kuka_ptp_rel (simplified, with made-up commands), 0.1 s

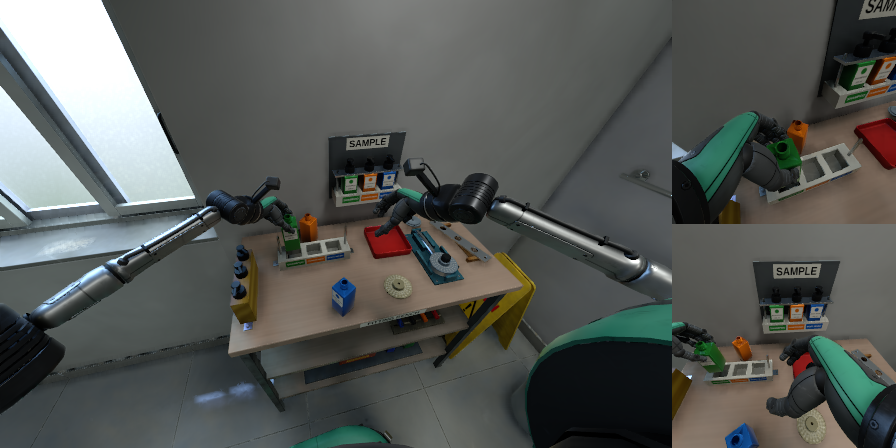R joints 1 72 -2 130 49 -55 82, 469 -247 254, 25 52 -82, 90 -43 0, 61, tips 15 8 124, 24 85 125, 6 85 125, -10 41 66, -22 39 60. L joints 66 22 -72 73 55 -42 60, 622 -43 169, -2 -54 -84, -100 5 -1, 41, tips 15 -17 125, 21 -73 125, 3 -74 125, -13 -73 122, -28 -70 109. Torso joints 335. Base. Camera 102 -25 600, 72 -22 -65, -28 -96 1

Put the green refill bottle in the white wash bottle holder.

R: GRIP(61.5)
L: PTP_REL {A1 -0.30, A2 -0.21, A3 -0.01, A4 -0.51, A5 -0.04, A6 0.40, A7 -0.31}
L: GRIP(26.7)
L: SET_thumb({thumb_x 0.0, thumb_y 1.1, thumb_z 0.0})
